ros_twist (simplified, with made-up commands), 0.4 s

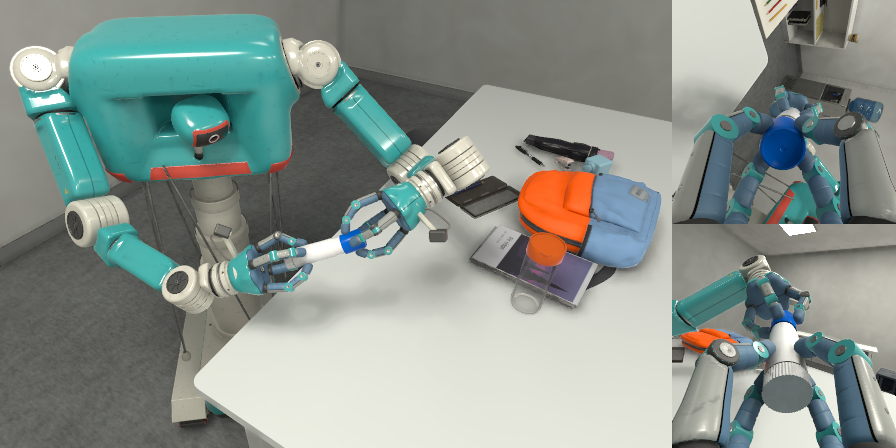R 464 209 177, 7 94 33, 84 12 -54, 25, tips 0 -18 123, 20 0 123, 0 20 122, -18 0 122. L 469 294 207, 25 -85 -46, 82 -6 56, 27, tips 0 20 121, 21 0 122, 0 -20 122, -19 0 122. Camera 1018 191 678, -78 10 -62, 13 99 0

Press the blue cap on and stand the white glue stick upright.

right_twist: {linear: {x: 0.000, y: 0.000, z: 0.000}, angular: {x: 0.00, y: 0.00, z: 0.00}}
right_gripper: {position: 0.009}
right_thumb: {thumb_x: 0.000, thumb_y: 0.000, thumb_z: 0.000}
right_index: {index_x: 0.000, index_y: 0.000, index_z: 0.000}
right_middle: {middle_x: 0.000, middle_y: 0.000, middle_z: 0.000}
right_ring: {ring_x: 0.000, ring_y: 0.000, ring_z: 0.000}
left_twist: {linear: {x: 0.000, y: -0.023, z: -0.002}, angular: {x: -0.21, y: 0.01, z: 0.00}}
left_gripper: {position: 0.012}
left_thumb: {thumb_x: 0.000, thumb_y: 0.000, thumb_z: 0.000}
left_index: {index_x: 0.000, index_y: 0.000, index_z: 0.000}
left_middle: {middle_x: 0.000, middle_y: 0.000, middle_z: 0.000}
left_ring: {ring_x: 0.000, ring_y: 0.000, ring_z: 0.000}
